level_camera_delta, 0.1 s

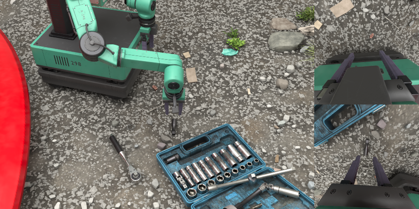R 41 1016 1005, 1 97 25, -100 0 6, 39. L -61 944 1319, 0 100 0, -29 0 -96, 80. Camera 1132, -2 70 72, 100 2 0

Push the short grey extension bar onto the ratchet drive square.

R500521500 L500520500500500500500
